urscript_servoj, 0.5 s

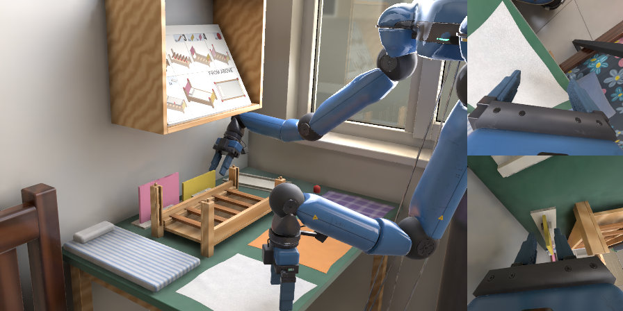R joints 47 42 50 40 -95 -93, 577 -539 819, 42 48 -77, -75 66 0, 36. L joints 0 10 104 0 -115 0, 486 219 786, 0 0 -100, 0 100 0, 94. Torso joints 596. Base. Camera 706 1154 1399, -11 -95 -29, -99 10 2
servoj([0.8202, 0.7332, 0.8752, 0.6956, -1.6608, -1.6180]) # right
rq_move(156) # right
servoj([0.0075, 0.1822, 1.8194, -0.0002, -2.0017, -0.0076]) # left
rq_move(0) # left
set_torso([0.596])
set_base([0.000, 0.000, 0.0000])

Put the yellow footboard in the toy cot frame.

servoj([0.7436, 0.7250, 0.8689, 0.6965, -1.6003, -1.5686]) # right
